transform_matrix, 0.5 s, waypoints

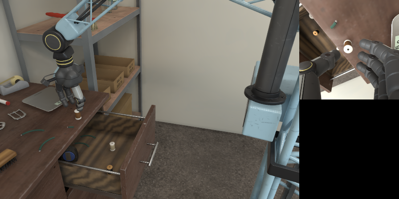R 41 869 291, 10 1 -99, 43 90 5, 39, tips 0 -32 176, 30 30 178, 0 30 178, -30 30 178. Camera -624 248 806, 79 35 -50, 40 -91 0
matrix: -0.899 0.427 0.100 0.041 0.430 0.903 0.009 0.869 -0.086 0.051 -0.995 0.291; gripper: 0.039; thumb: 0.000 -0.032 0.176; index: 0.030 0.030 0.178; middle: 0.000 0.030 0.178; ring: -0.030 0.030 0.178

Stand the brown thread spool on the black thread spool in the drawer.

matrix: -0.899 0.427 0.100 0.041 0.430 0.903 0.010 0.869 -0.086 0.052 -0.995 0.248; gripper: 0.029; thumb: 0.000 -0.028 0.176; index: 0.030 0.025 0.178; middle: 0.000 0.025 0.178; ring: -0.030 0.027 0.178
